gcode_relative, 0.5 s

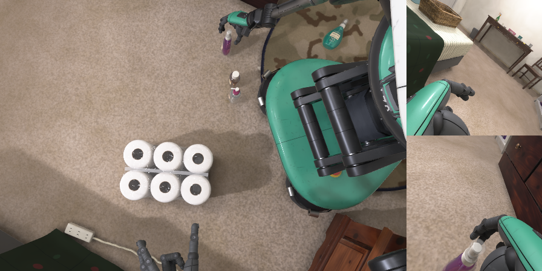R 247 -485 132, 25 13 -96, 50 -87 1, 62, tips 15 8 124, 24 85 125, 6 85 125, -10 40 66, -21 39 59. L 612 136 594, 1 -95 -32, -100 -3 7, 96, tips 15 12 123, 23 -106 124, 6 -106 125, -10 -40 67, -21 -39 60. Camera 506 34 1191, -4 -14 -99, -96 28 0

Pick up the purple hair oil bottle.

T1 G91 G1 X0.4 Y-0.3 Z-0.2 A0.0 B0.0 C0.0 S44.0
T1 M100 (thumb) -0.1 11.2 0.0
T1 M100 (index) 0.2 -10.4 -0.2
T1 M100 (middle) 0.2 -11.0 0.0
T2 G91 G1 X0.0 Y0.1 Z0.0
